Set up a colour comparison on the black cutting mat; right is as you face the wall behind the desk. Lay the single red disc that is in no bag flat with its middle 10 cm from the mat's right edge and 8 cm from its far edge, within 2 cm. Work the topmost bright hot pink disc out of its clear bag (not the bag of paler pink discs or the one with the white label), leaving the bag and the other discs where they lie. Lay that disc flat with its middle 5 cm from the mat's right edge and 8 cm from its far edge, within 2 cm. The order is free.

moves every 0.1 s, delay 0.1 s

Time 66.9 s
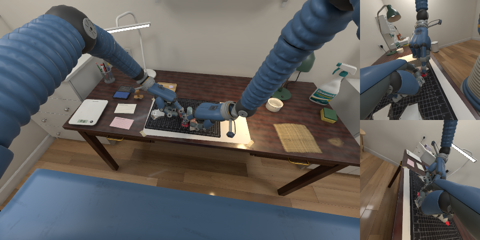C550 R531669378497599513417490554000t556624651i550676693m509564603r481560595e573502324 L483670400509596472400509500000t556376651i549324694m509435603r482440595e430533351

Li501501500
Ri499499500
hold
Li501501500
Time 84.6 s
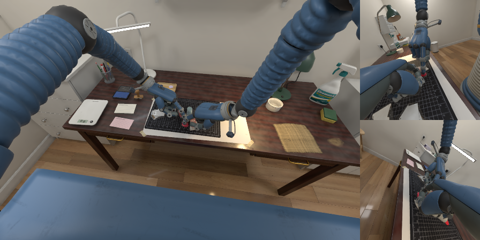C550 R531669378497599513417490555000t556624651i550676694m509564603r481560595e573502324 L483670400509596472400509501000t556376651i550324693m509435603r482440595e430533351

Ri499500500
Ri499501500 Li500501499
Ri499499500
hold
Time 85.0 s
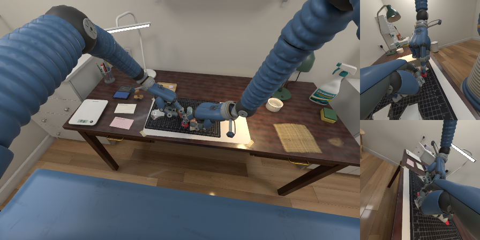C550 R531669378497599514417490555000t556624651i550677694m509564603r481560595e573502324 L483670400509596472400509500000t556376651i550325693m509435603r482440595e430533351

hold
Ri500499500 Li500499501
hold
Li500501501
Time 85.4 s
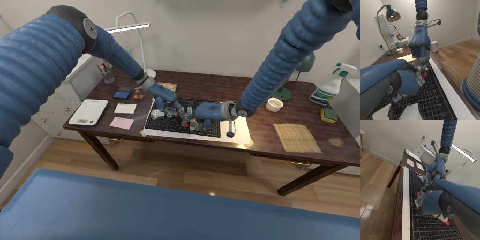C550 R531669378497599513417490555000t556624651i550676693m509564603r481560595e573502324 L483670400508596472400509501000t556376651i550324693m509435603r482440595e431533351

Li500501500
hold
Ri500499500
Li500500501
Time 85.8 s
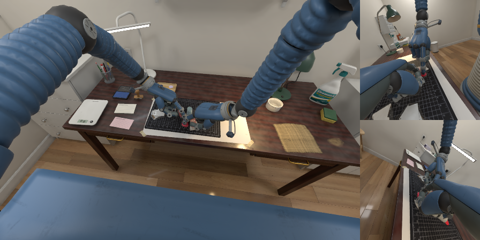C550 R531669378497599513417490555000t556624651i550676693m509564603r481560595e573502324 L483670400509596472400509501000t556376651i550324693m509435603r482440595e431533351

hold
hold
hold
Li501500500
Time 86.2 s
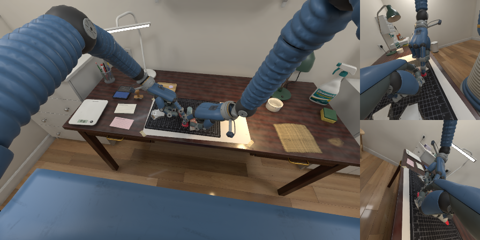C550 R531669378497599513417490555000t556624651i550676693m509564603r481560595e572502324 L483670400509596472400509501000t556376651i550324694m509435603r482440595e430533351

hold
Li501499499
Li500499499
Li500500499
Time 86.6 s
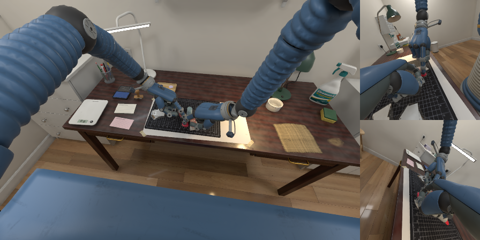C550 R531669378497599513417490555000t556624651i550676693m509564603r481560595e572502324 L483670400509596472400509501000t556376651i551323693m509435603r482440595e430533351

Li500501500
Ri500499501
Li500501501
hold
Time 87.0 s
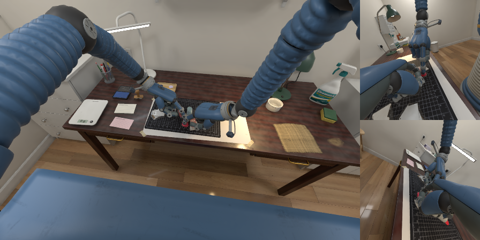C550 R531669378497599513417490555000t556624651i550676693m509564603r481560595e573502324 L483670400508596472400509501000t556376651i551324693m509435603r482440595e431533351

hold
Li499501500
hold
hold
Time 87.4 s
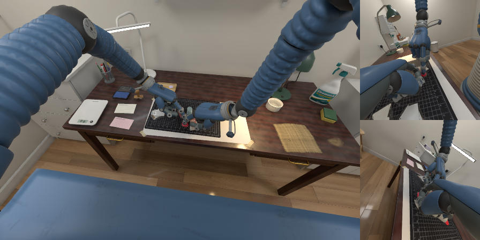C550 R531669378497599514417490555000t556624651i550676694m509564603r481560595e573502324 L483670400509596472400509501000t556376651i550324693m509435603r482440595e431533351

Li500501500
Ri500499500
hold
hold
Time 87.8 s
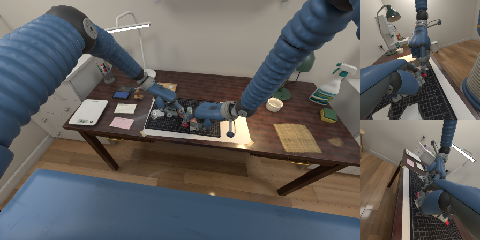C550 R531669378497599513417490555000t556624651i550676693m509564603r481560595e573502324 L483670400508596472400509501000t556376651i550325693m509435603r482440595e431533351

hold
hold
R500498498 L501494501i500500501
Ri499499500 L501489505
L502484516
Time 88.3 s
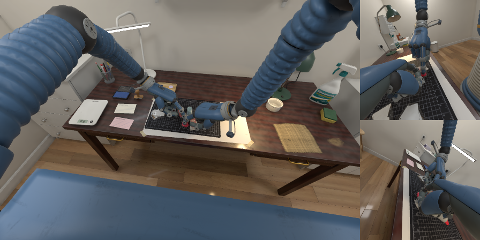C550 R531669378497599513417490555000t556624651i550675693m509564603r481560595e572502324 L483669400508596472400509501000t556376651i550324694m509435603r482440595e431533351

R500498498 L502482528
L503487537
Ri500501500 L504493538i500500499
Ri501501500 L504498528
